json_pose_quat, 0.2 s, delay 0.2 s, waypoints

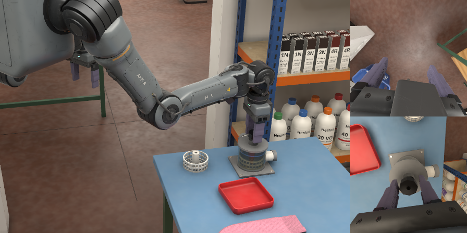R 557 -402 121, 1 0 -100, 59 80 1, 47. L 515 311 110, 0 0 -100, 0 -100 0, 94. Base. Camera -739 -1063 975, 70 52 -49, 61 -79 2
{"right": {"position": [0.557, -0.402, 0.121], "rotation": [0.002, 0.313, 0.950, 0.002], "gripper": 0.047}, "left": {"position": [0.515, 0.311, 0.110], "rotation": [0.000, 1.000, 0.000, 0.000], "gripper": 0.094}, "base": [0.000, 0.000, 0.000]}

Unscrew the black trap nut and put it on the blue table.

{"right": {"position": [0.557, -0.402, 0.120], "rotation": [0.001, 0.693, 0.721, -0.002]}}
